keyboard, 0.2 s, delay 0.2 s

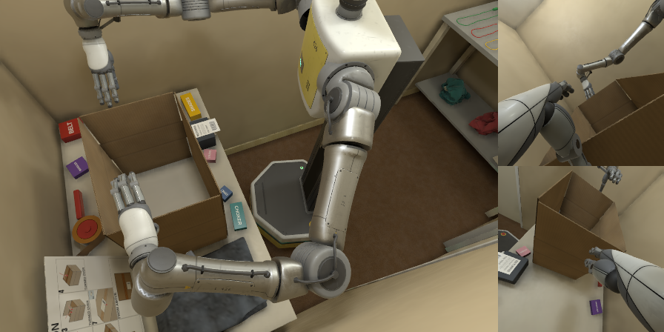R -451 721 751, -3 98 21, 16 21 -97, 40, tips 30 105 101, 29 155 105, 5 166 110, -19 157 105. L -249 681 259, -28 77 57, 34 64 -69, 104, tips 6 39 115, 25 -142 112, 6 -143 113, -11 -143 108. Base. Camera 1886, 2 87 49, 100 -2 0

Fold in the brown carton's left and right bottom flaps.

R> d2 r2 s14 q1 x1 L> a5 r3 w10
